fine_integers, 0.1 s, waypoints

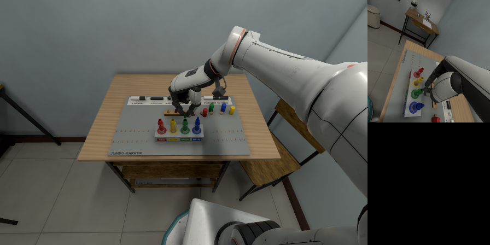R 417 279 988, -1 0 -100, 12 99 0, 0, tips 21 53 176, 23 78 178, 9 62 94, -14 59 83, -31 58 75. Camera 14 177 1435, 61 16 -77, 26 -97 0
41726,27927,98824,-1847,-31269,-43,0,2135,5266,17632,2294,7832,17840,940,6231,9370,-1429,5938,8293,-3052,5798,7521

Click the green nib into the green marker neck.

41635,27826,98454,-1906,-31347,-119,0,2335,6266,17332,2494,6832,17540,940,6331,9270,-1460,5906,8304,-2968,5748,7612
